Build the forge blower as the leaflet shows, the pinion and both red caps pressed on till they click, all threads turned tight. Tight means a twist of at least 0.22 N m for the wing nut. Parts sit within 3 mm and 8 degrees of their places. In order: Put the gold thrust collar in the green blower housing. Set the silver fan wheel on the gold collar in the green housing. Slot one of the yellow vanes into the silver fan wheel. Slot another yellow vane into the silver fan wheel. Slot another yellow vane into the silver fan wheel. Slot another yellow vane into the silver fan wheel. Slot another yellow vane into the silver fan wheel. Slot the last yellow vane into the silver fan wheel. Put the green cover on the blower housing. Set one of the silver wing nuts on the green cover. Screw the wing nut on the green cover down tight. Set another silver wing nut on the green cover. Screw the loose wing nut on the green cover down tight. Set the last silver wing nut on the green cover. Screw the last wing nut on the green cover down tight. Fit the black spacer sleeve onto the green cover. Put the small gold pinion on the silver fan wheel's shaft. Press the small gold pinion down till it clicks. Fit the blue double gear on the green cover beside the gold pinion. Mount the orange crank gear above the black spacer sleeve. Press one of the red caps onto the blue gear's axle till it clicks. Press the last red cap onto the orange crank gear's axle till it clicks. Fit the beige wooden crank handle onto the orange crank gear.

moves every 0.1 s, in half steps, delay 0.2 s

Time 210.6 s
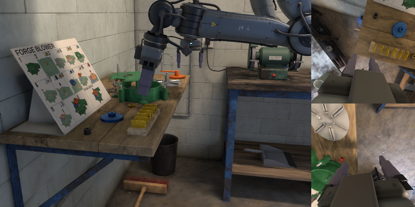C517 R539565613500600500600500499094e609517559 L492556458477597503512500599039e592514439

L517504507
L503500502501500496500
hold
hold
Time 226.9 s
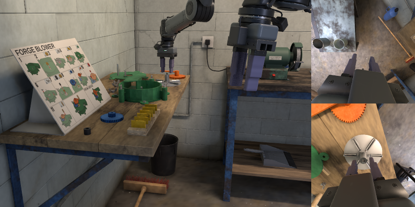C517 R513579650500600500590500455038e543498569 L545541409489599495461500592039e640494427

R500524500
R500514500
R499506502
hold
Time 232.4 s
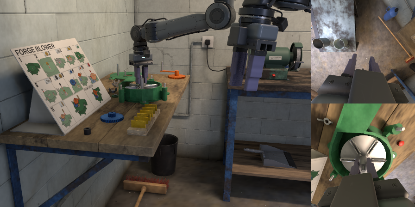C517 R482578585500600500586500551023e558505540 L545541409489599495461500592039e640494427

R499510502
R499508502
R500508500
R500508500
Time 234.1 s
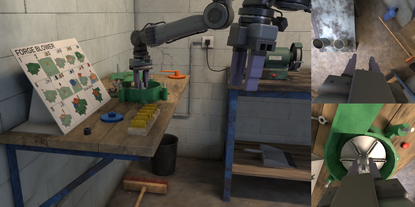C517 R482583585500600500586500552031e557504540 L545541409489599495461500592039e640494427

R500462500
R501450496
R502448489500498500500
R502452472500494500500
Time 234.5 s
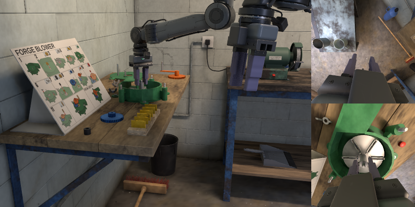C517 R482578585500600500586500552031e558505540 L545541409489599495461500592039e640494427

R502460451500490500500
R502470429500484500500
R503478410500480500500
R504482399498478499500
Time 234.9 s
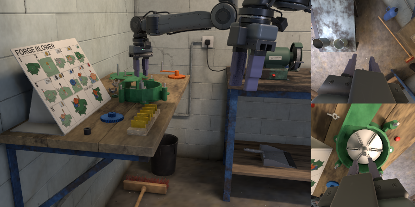C517 R482567578499600500583500555031e564505541 L545541409489599495461500592039e640494427

R505484397498478499500
R504486399500478500500
R503486396500478500500
R504490394498476499500
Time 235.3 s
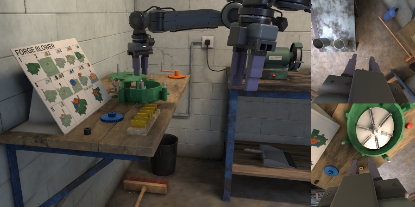C517 R483563557500600500573500568031e571504542 L545541409489599495461500592039e640494427

R503492396497476501500
R503496396499478502500
R503500396500478500500
R503508396498478499500
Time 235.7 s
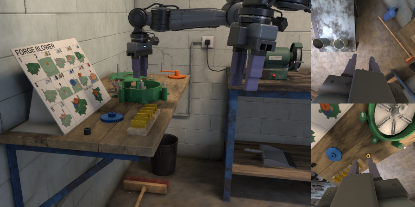C517 R483561534500600500560500580031e573504546 L545541409489599495461500592039e640494427

R502516397498478499500
R505526400500478500500
R503534403499478502500
R502540405497478501500
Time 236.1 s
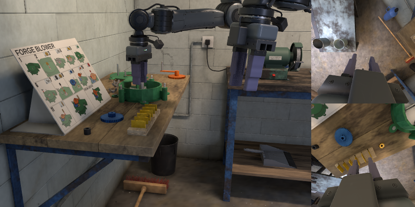C517 R484562511500600500546500589031e567504546 L545541409489599495461500592039e640494427

R503540403498478499500
R504538409500480500500
R503536417500482500500
R503528435499486502500
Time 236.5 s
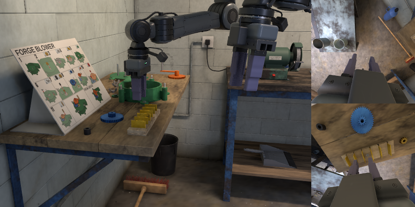C517 R485571490500600500530500595031e559505540 L545541409489599495461500592039e640494427

R501518455497492501500
R500510478498496499500
R500504493500498500500
hold
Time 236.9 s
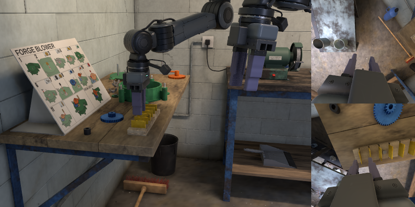C517 R485577476500600500520500598031e553504532 L545541408489599495461500592039e640494427

hold
hold
hold
R500500500
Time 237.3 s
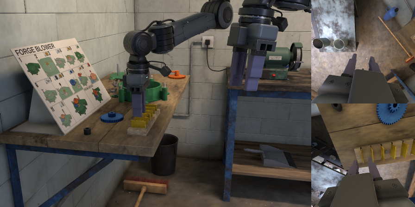C517 R485578475500600500519500598031e553504532 L545541409489599495461500592039e640494427

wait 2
R498504499
R497512498e493500500
R497522498500502500500e491498499
R496530499
R497530498
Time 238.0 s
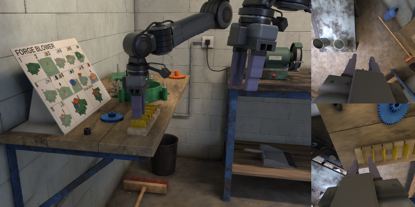C517 R485580474500600500519500598031e552504531 L545541409489599495461500592039e640494427

R499528497
R500520500
R500510500
hold
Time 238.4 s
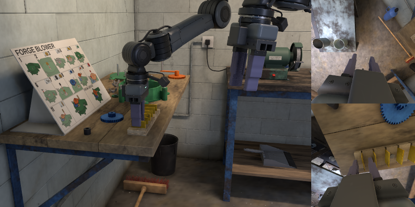C517 R485586474500600500520500598031e550503530 L545541409489599495461500592039e640494427

hold
hold
R500500500500502500469
hold
R500500500500500500500
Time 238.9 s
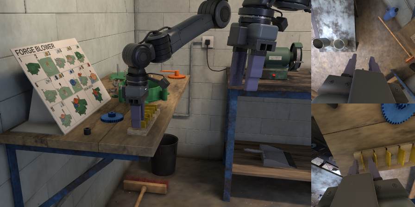C517 R485587474500600500520500598031e550503529 L545541409489599495461500592039e640494428

hold
hold
hold
hold
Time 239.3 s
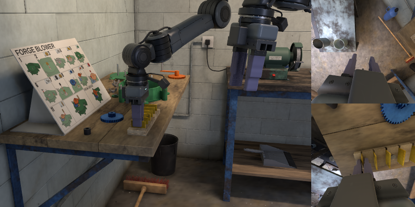C517 R485587474500600500521500598003e550503529 L545541409489599495461500592039e640494428

hold
R500496500
R500486500
R501474503500502500500
R501460513500504500500
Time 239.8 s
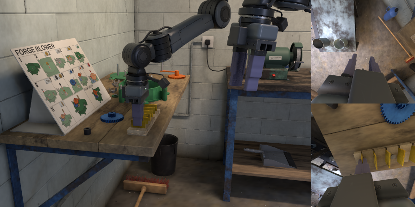C517 R484586474500600500521500598002e550503529 L545541409489599495461500592039e640494428

R500454532500510500500
R499452555500520500500
R500454578501528498500
R499458594501534498500
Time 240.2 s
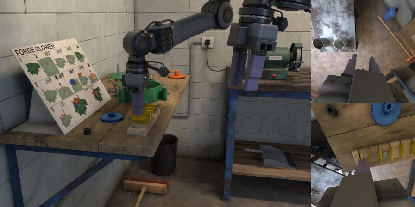C517 R485577479499600500526500596002e553504533 L545541409489599495461500592039e640494428

R500462604500538500500
R500464607500540500500
R499470608501540498500
R497478607501540498500
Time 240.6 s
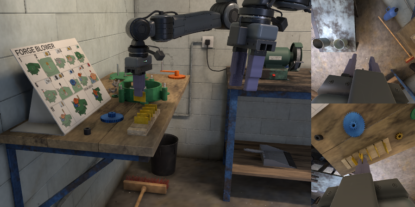C517 R485568500500600499551501586002e562504542 L545541409489599495461500592039e640494428

R499486608502540501500
R500494611502542501500
R499500613500542500500
R499502613500542500500
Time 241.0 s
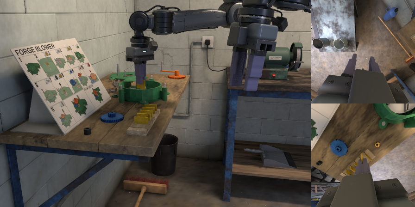C517 R485563524500600500575500566002e571504546 L545541409489599495461500592039e640494428

R500502611503542499500
R499500613503540499500
R497500614500540500500
R500500611500542500500
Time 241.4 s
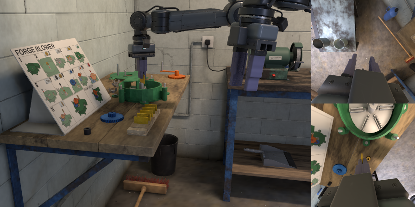C517 R485563549500600500592500539002e574503543 L545541409489599495461500592039e640494428

R500500611503542499500
R497500611503540499500
R498502610500540500500
R499506601500538500500
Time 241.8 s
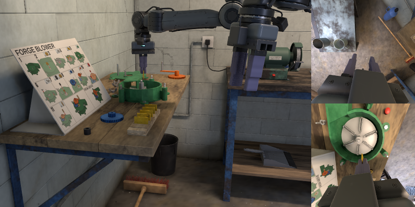C517 R485564573500600500600500508002e569504541 L545541409489599495461500592039e640494428

R498520581500530500500
R498538557502520501500
R499552530502512501500
R500558510
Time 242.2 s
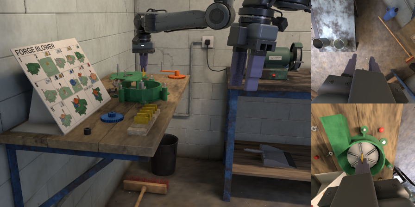C517 R485567594500600499599500483002e558504543 L545541409489599495461500592039e640494428

R500552500
R500536500
R500520500
hold
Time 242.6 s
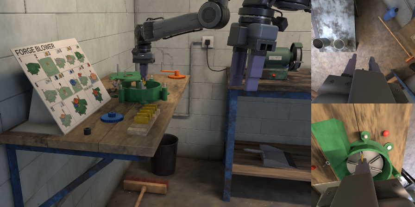C517 R485578596500600500598500479002e552504541 L545541409489599495461500592039e640494427

hold
R500500500
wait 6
R499502502
R499504502501502498500
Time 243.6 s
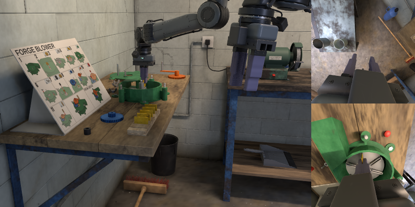C517 R485580596499600500598500480002e551504541 L545541409489599495461500592039e640494428

R499506502
R499508502
R499510502
R500512500
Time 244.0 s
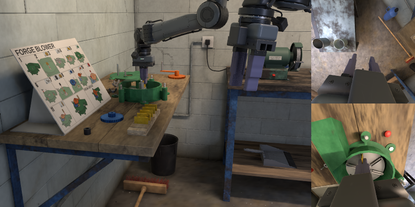C517 R485581596500600500598500479002e551504541 L545541409489599495461500592039e640494428

R500510500
R500508500
R500506500
hold
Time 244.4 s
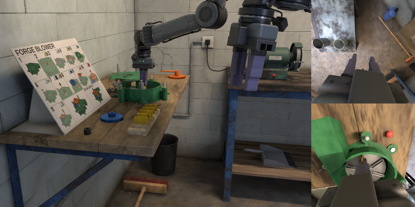C517 R484583596500600500598500479002e550504541 L545541409489599495461500592039e640494428

hold
R500500500500500500515
hold
hold
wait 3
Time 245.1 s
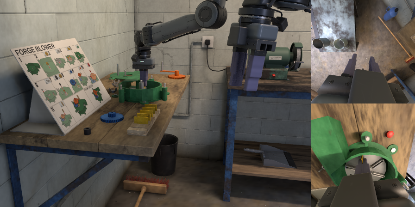C517 R484584596500600500598500479002e550504541 L545541409489599495461500592039e640494428

hold
R500492500
R500482500
R499464497
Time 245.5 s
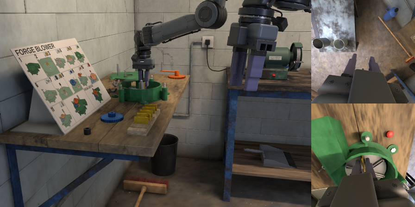C517 R484584596500600500598500479017e550504541 L545541409489599495461500592039e640494428

R500450493500498500500
R500446478500490500500
R502452458498482499500
R502468429498472499500
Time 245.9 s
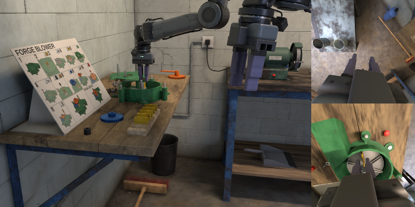C517 R484576596500600500598500479017e553504542 L545541409489599495461500592039e640494428

R501484409500464500500
R503496396500458500500
R504500391500456500500
R502502390498456499500
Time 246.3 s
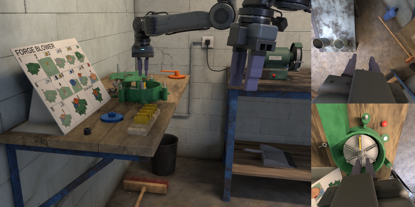C517 R484569582500600500600500499017e563504541 L545541409489599495461500592039e640494427

R502502390498456499500
R501500392500456500500
R501500392499456502500
R501500392497456501500
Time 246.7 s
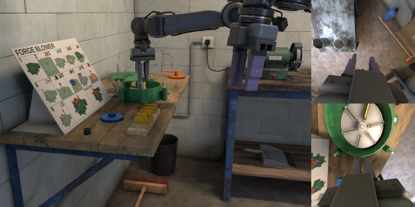C517 R485569557501600501595499533017e572504541 L545541409489599495461500592039e640494427

R502500390498456499500
R502502390500456500500
R503506393498458499500
R501510392498458499500
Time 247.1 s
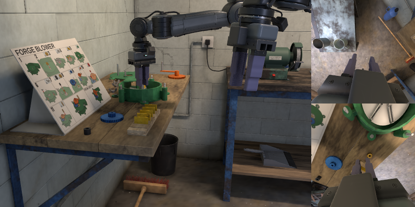C517 R485569533500600501578499562017e573504544 L545541409489599495461500592039e640494427

R501516392497456501500
R501522395499456502500
R503526396500458500500
R500524403498462499500
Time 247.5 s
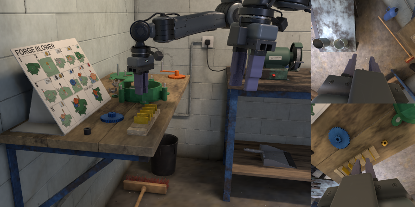C517 R486571509500600500554499584017e567504544 L545541409489599495461500592039e640494427

R501522416498466499500
R501516438498476499500
R501510462500486500500
R500504483499492502500
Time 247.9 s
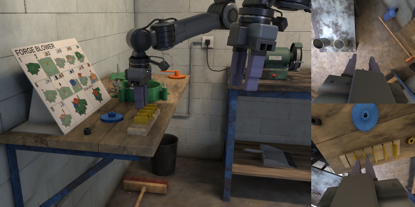C517 R486577488501600501526499596017e559504538 L545541408489599495461500592039e640494427

hold
hold
hold
hold
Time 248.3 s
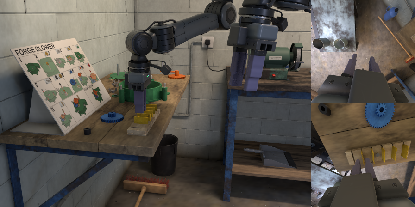C517 R486578483500600500519500598017e557504535 L545541409489599495461500592039e640494427

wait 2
R501504498
R501512498
R501522498500502500500
R501528498e494500498
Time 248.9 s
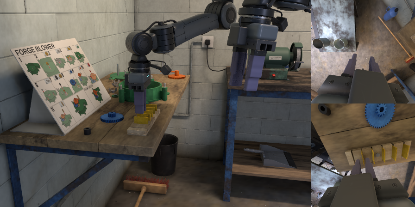C517 R486579483500600500519500598017e557504535 L545541409489599495461500592039e640494428

R501528498
R500524500
R501516498
R500510500
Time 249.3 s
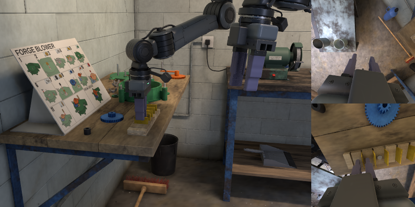C517 R486585483500600500520500598017e556504535 L545541409489599495461500592039e640494427

hold
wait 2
R501500498500500500483
hold
R500500500
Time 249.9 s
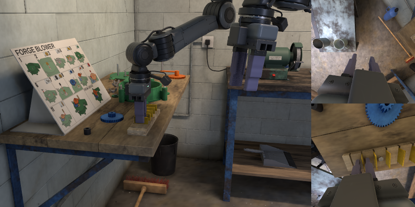C517 R486587483500600500520500598017e556504534 L545541409489599495461500592039e640494427

hold
hold
hold
R500496500
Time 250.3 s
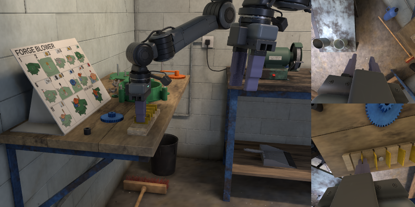C517 R486587483500600500520500598002e556504534 L545541409489599495461500592039e640494428

R500488500
R495474504
R487460513500502500500
R473446523500504500500
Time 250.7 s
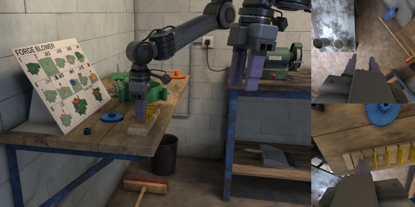C517 R486585483500600500520500598002e556504534 L545541409489599495461500592039e640494428

R459436535500506500500
R446434548500508500500
R442438557500508500500
R448450566500510500500
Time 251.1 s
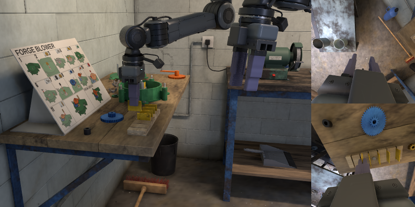C517 R479572489500600500524500597002e556504537 L545541409489599495461500592039e640494428

R459464578501512498500
R471478592501514498500
R479490602502514501500
R486500606502514501500
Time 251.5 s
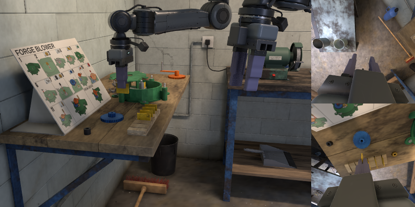C517 R469562505500600500532500595002e553504538 L545541409489599495461500592039e640494428

R486502606500514500500
R486500606500516500500
R487500608502516501500
R486500609502514501500
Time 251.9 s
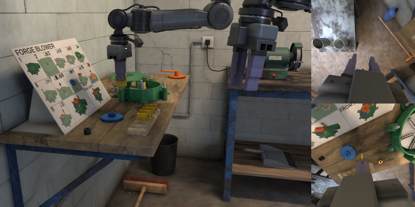C517 R466562528500600499542501591002e555504541 L545541409489599495461500592039e640494428

R485500608500514500500
R486500606500516500500
R486500606502516501500
R492506604503514499500
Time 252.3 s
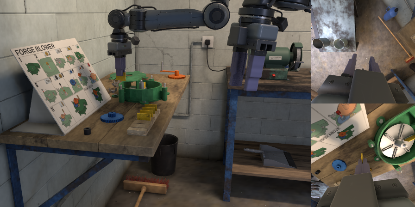C517 R463562552500600499552501585002e553504542 L545541409489599495461500592039e640494428

R501516598501512498500
R517532589500512500500
R531548579502512501500
R539556570502510501500
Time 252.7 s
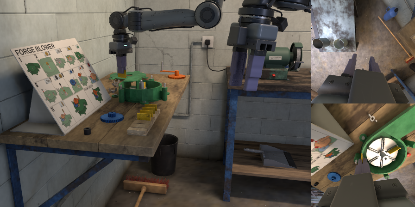C517 R462565574500600499561500579002e548504546 L545541409489599495461500592039e640494428

R541556561502508501500
R532546549500506500500
R522532532
R512516518
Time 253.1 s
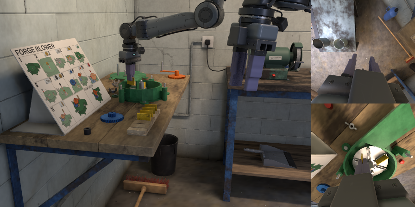C517 R471576589500600500566500575002e549504547 L545541409489599495461500592039e640494428

R505506506
hold
hold
hold
